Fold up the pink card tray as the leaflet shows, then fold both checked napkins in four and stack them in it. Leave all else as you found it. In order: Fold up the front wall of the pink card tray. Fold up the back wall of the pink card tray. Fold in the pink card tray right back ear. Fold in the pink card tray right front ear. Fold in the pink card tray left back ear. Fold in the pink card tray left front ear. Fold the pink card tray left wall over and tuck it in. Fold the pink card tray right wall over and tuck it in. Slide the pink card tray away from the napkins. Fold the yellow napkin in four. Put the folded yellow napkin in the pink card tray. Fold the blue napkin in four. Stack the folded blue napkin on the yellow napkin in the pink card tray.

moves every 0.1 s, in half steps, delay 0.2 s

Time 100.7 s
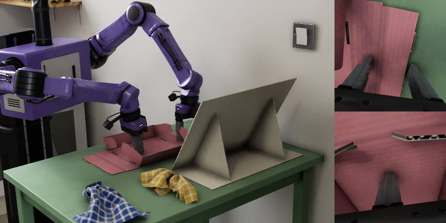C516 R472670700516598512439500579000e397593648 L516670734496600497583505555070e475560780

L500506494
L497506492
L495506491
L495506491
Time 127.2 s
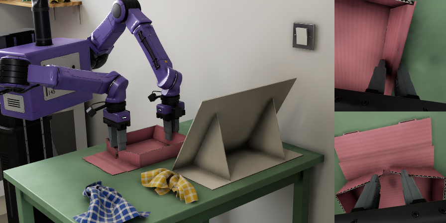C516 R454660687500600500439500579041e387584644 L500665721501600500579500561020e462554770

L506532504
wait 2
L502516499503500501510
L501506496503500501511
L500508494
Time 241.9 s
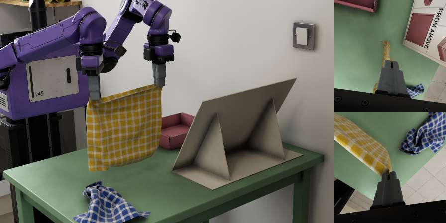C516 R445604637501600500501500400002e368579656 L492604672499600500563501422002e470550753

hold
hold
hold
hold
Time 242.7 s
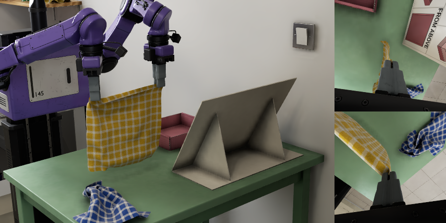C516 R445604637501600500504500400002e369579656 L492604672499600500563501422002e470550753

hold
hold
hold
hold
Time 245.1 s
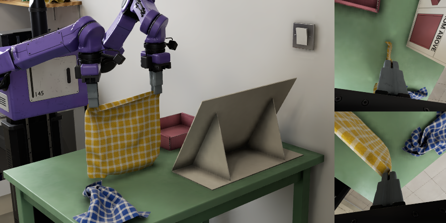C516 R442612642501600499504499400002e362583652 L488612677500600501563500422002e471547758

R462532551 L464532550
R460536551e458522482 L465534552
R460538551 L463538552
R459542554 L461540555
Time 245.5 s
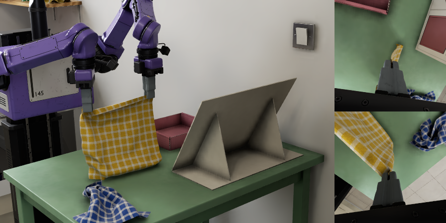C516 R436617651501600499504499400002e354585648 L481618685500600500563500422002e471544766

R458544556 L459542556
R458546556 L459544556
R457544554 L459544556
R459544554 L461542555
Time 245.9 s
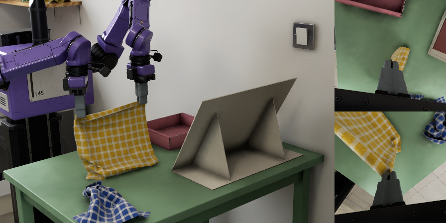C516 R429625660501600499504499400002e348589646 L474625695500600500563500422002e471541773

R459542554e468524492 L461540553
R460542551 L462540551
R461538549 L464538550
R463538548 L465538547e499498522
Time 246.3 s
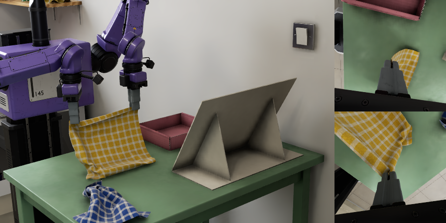C516 R422632669501600500504500400002e342593645 L467633704500600500563500422002e469539778

R465536547 L467536547e498498520
R465538547 L467536547
R465538547 L467536547
R465536546 L465536547
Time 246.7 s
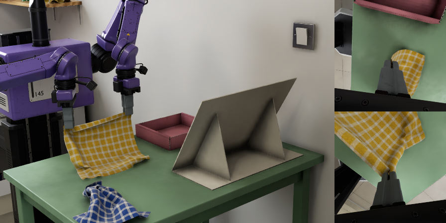C516 R415639678500600500504500400002e339595644 L461639712500600500563500422002e469538782

R466534543 L468534544
R475526532 L475524534
R484516520 L486516521
hold
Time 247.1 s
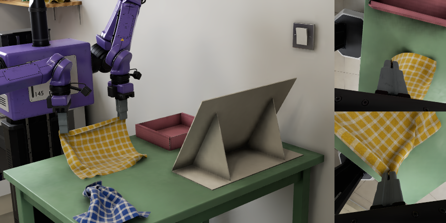C516 R410645685501600500504500400002e337597644 L456645720500600500563500422002e467537783

hold
R498502501500500500500 L500500500
hold
hold
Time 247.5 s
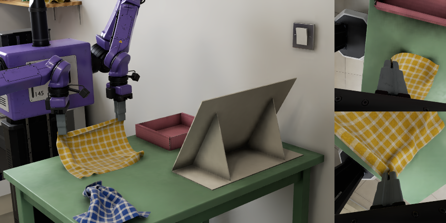C516 R409646686500600500504500400002e337598644 L455646721500600501563501422002e466537784

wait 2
R503494497 L503496497
R506488492e502500499 L506488494
R513474481e504492501 L513474483
R520462472e509486501 L521462474
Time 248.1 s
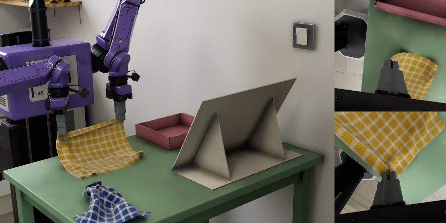C516 R409646686501600500504500400002e337598644 L455646721500600501563501422002e467537784

R526452464 L527454466
R529450461 L529450461e520510502
R530446458 L530448458e530518501
R532446456 L532446458
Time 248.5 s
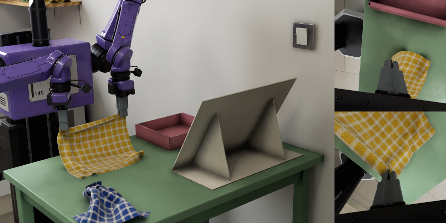C516 R413639681500600500504500400002e338594644 L458639716500600501563501422002e468537785

R534444455 L536444456
R533446453 L535444454
R533444453 L535444453
R534444451 L535444453
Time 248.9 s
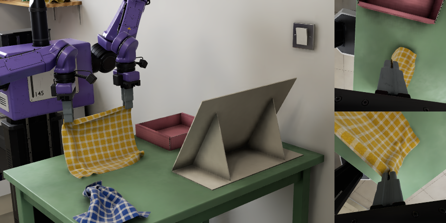C516 R419629674500600500504500400002e341589645 L464629708500600501563501422002e471539783

R535444453 L537444452
R535444453 L537444454
R534444455e529476511 L534444457
R528442459e529476511 L529444461
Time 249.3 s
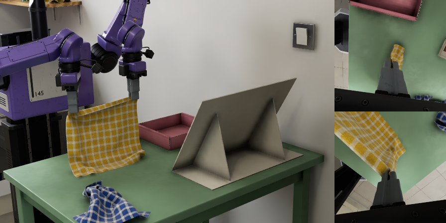C516 R425618664500600500504500400002e346584647 L471618699500600501563501422002e471540779

R523442467 L523442469
R516442478 L518442477
R511444484 L512444485
R509446489 L511448488
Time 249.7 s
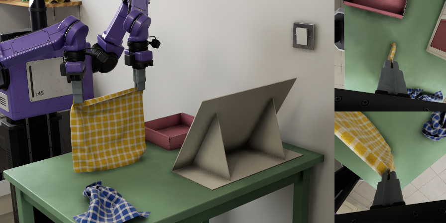C516 R430608658500600500504500400002e350579649 L476608692500600501563501422002e470540775

R505460490 L508460491
R504474492 L506474494
hold
hold
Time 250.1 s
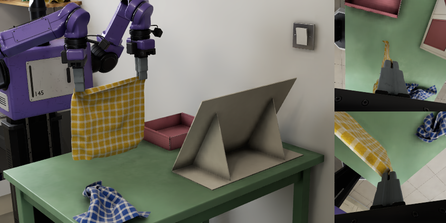C516 R431601656501600500504500400002e352574651 L477601691500600501563501422002e468539774

hold
hold
L500500500
hold
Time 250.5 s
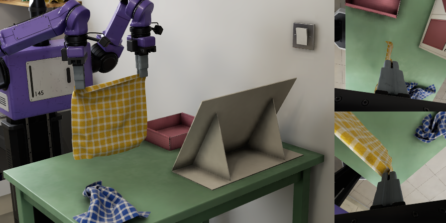C516 R432600656501600500504500400002e352573651 L477600690500600501563501422002e468539773

hold
hold
hold
hold
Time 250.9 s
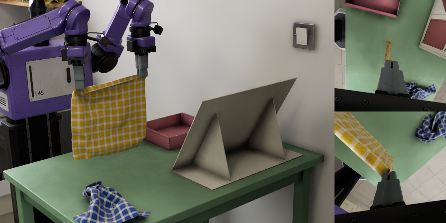C516 R432600656501600500504500400002e352573651 L477600690500600501563501422002e468539773

hold
hold
hold
hold
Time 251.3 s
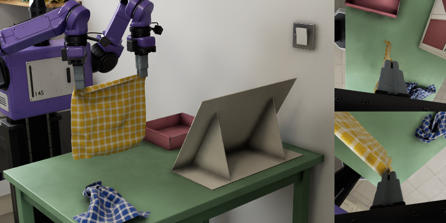C516 R432600656501600500504500400002e352573651 L477600690500600501563501422002e468539773

hold
hold
hold
hold
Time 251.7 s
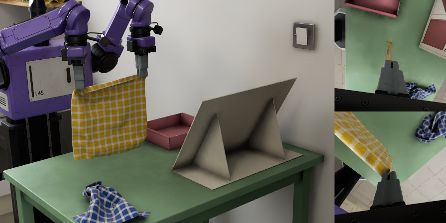C516 R432600656501600500504500400002e352573651 L477600690500600501563501422002e468539773

hold
hold
hold
hold
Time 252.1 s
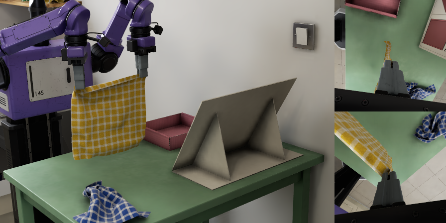C516 R432600656501600500504500400002e352573651 L477600690500600501563501422002e468539773

R496500506500498500500 L496500508
R490500514500496500500 L490500514
R477502531500490500500 L478502530
R465504546500486500500 L467504547e501494546
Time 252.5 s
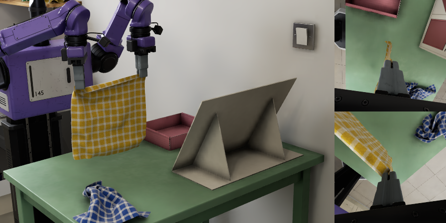C516 R431600657501600500505500400002e352573651 L477600691500600501563501422002e468539774

R456506557500482500500 L458506558e515500556
R453506560501482502500 L455506561e528510560
R453506562501482502500 L456506563e539518559
R453506562501480502500 L454508564e542524556
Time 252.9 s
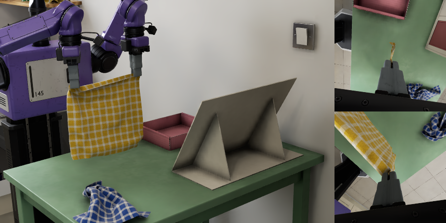C516 R424601666501600500514500401002e346574650 L470601700500600500563500422002e470538784

R453506562501480502500 L454506564e542528551
R452506564501480502500 L452506564e541532547
R451506563501480502500 L454506564e542534543
R453508560501480502500 L455508561e540536537
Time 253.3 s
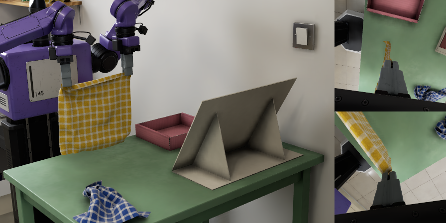C516 R416602676501600500525500403002e341574649 L462602711500600500563500422002e477543793

R459510554501480502500 L461510555e535534528
R466516545501480502500 L466516545e532532521
R479524526501478502500 L482524527e531532504
R492534509500476500500 L494534508e533532491
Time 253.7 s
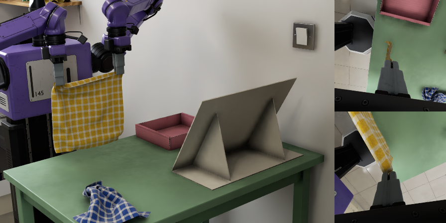C516 R409604686501600500537500407002e338574649 L455604721500600500563500422002e484549799

R507540489500478500500 L509538491e527526480
R518540477500482500500 L518540477
R525538466501486502500 L525538466
R528536459e518542490 L531536460
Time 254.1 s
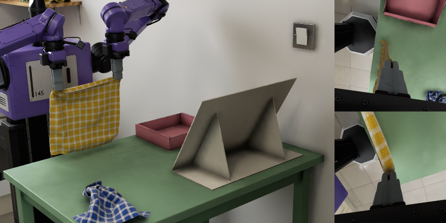C516 R409610686501600500548500413002e338580647 L455610720500600501563501422002e488554797

R531536454500494500500 L534534457
R535536453 L537536454
R536538450498496501500 L539538451
R538540449 L538540449
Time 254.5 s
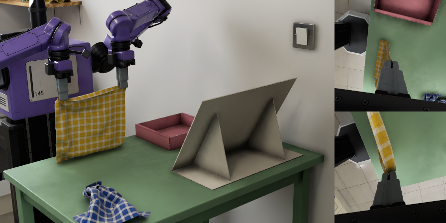C516 R414616679501600501552501415002e341587645 L460616713500600501563501422002e490556791

R539542447 L540542449
R539544445 L540544449
R539544445499500498500 L540544449
R537544448e521548499 L540544449
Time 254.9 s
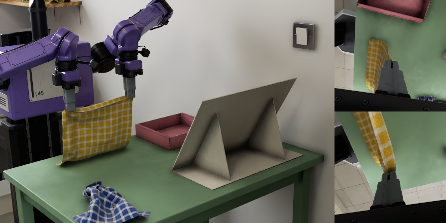C516 R421623670500600501553501415002e345593645 L467624704500600501563501422002e492558783

R537542448 L540544449
R537542448 L540542449
R536542450498498501500 L539542451
R534540451498494501500 L537540452
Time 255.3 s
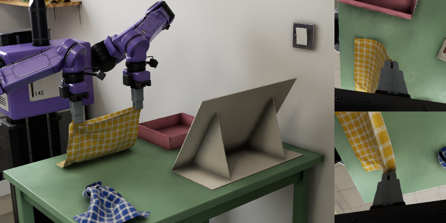C516 R429632660501600501553501415002e349601645 L475632694500600501563501422002e493561775

R535538453 L535538454
R535538453497494499500 L535538454
R535538453499494498500e531540511 L535538454e501532460
R535538453499492498500e532538513 L535538454
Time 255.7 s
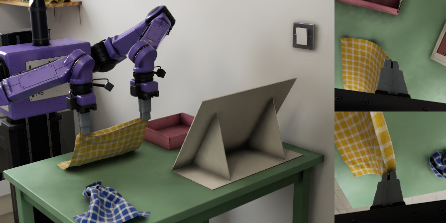C516 R434638653500600501556500417002e354606646 L480638687500600501563501422002e493565767

R531538454498492501500e532536515 L535536454
R528534459498494501500 L533532460
R521526468498496501500 L523524469
R514516479 L516516480
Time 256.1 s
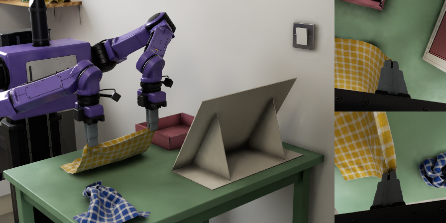C516 R440644645500600501559501420002e359612649 L486644679499600501563501422002e493570760

hold
hold
hold
hold
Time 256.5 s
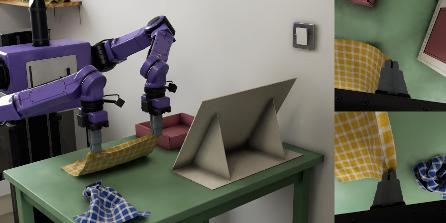C516 R442646642501600500560500420002e361614650 L488646677500600501563501422002e492572758

R496500501500498500500 L497500505
R492500507 L491500511
R481500519500494500500 L480498523500498500500
R472498530498492501500 L468496536500496500500
R465498539501490502500 L459496547500494500500
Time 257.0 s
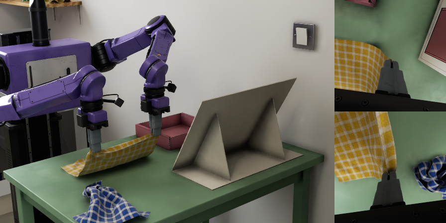C516 R441646644501600500561500421002e359614649 L486646678500600500563500422002e493571759

R462498544501488502500 L454498553502494499500e508484535
R462506544501484502500 L454506551
R462516544501480502500e469520496 L457514548503496501500
R462524544501476502500 L459524547
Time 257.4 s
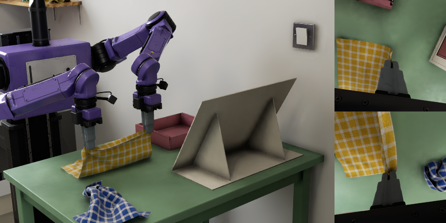C516 R434646652501600500568499427002e353614647 L478646688500600500565500424002e494568766

R463528546501476502500 L461528547500496500500
R464532544500476500500 L460534545
R466538543500476500500 L461536542500498500500
R469540540500478500500 L465540539
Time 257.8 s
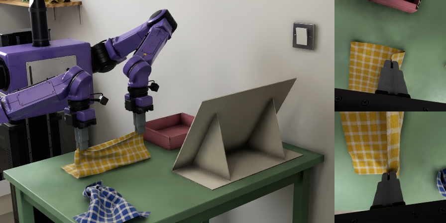C516 R428651659501600500577499436002e348619647 L472651695500600500567500426002e495567770

R470542537501480502500 L470542535
R472542535501482502500e478536509 L471542533
R473540534501484502500 L473540532e509514503
R477538531500486500500 L474538530e508514499
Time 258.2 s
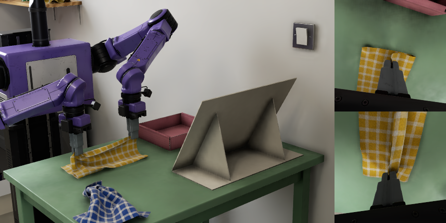C516 R423658665501600500584500447002e343624648 L466658701500600500567500426002e495567771

R480536528500488500500e484538514 L477536527
R483534525502488499500e485544518 L480534523
R484532520500490500500e488546521 L482532521
R485528520e489538518 L485526518
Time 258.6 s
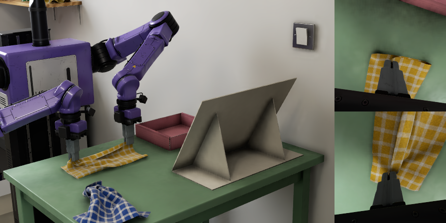C516 R419664670501600500588500453002e340631650 L461665706500600501567500426002e497570771

R488524515500496500500e490528514 L488522515
R493516511e494518508 L493516511
R496510506e497510505
L499504503
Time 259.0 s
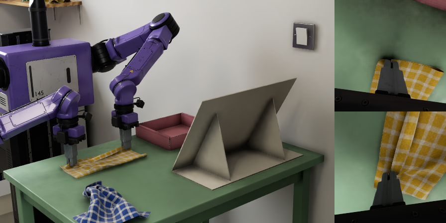C516 R417669673501600501590499456002e338637653 L459669709500600501567500426002e497571770

hold
hold
hold
R496502501500500500512 L499500503500500500512
R492502503500500500526 L496500506500500500526
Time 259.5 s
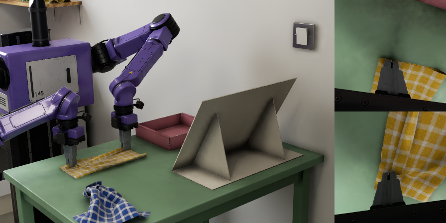C516 R417669674501600501590499456002e338638653 L459670709500600500567500426002e497571770

R487500506 L491498511
R482498510500500500512 L489496516500500500512
R479496513 L485496520
R477494514 L484494522
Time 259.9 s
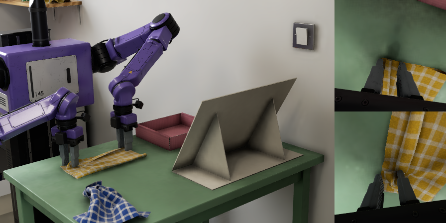C516 R415669674501600501590499456040e336637653 L458669711500600500567500426040e497570771

R477488514 L484488520
R478478511 L485480520
R482462510 L488462515
R487448506e505462484 L491448511
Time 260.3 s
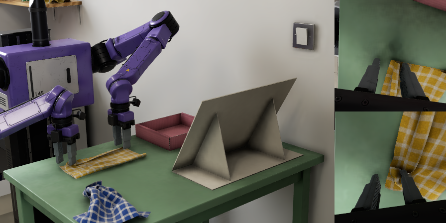C516 R411667677501600501590499457040e333635652 L455667714500600500567500426040e497568773

R493442504 L496442506
R499444503 L497446503
R500462500501500502500 L498462501
hold
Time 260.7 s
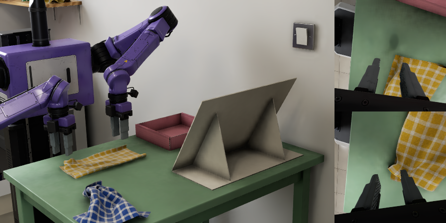C516 R409658678501600500590499456040e334628649 L454658716500600500567500426040e495564778

hold
hold
R502500499500504500500 L500500500500498500500e504506499
R505500496500508500500 L500500500500494500500
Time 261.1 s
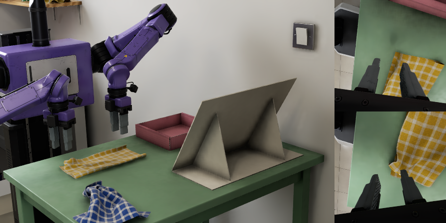C516 R409656678500600501590500456040e335626648 L454656716500600500567500426040e495563779

R513500489500520500500 L497500497500484500500
R522500482500532500503 L494500494500476500503
R528500478500540500500 L491500492500470500500
R530500475500544500500e520492497 L491500492500468500500
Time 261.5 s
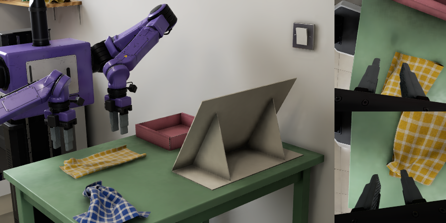C516 R411656676500600501585500447043e336625648 L453656715500600501573500431043e494562778

R530498475500546500500e520492497 L491500492500466500500
R530498475500546500503 L491500492500466500503
R530498475498546501500 L489498493500468500500
R530500475500544500500 L489498493500468500500
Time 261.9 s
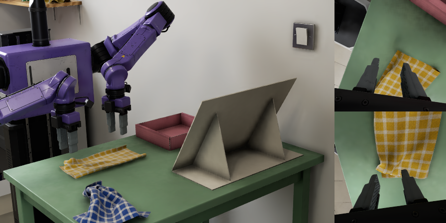C516 R417656671500600501565501424046e339623647 L452656714500600501587500450046e492560775

R530500475499544498500 L489498493500468500500
R530500475499544498503 L491500492500468500503e487488487
R530498475500546500500 L491500492500466500500e487490487
R530500475500546500500 L491500492500466500500
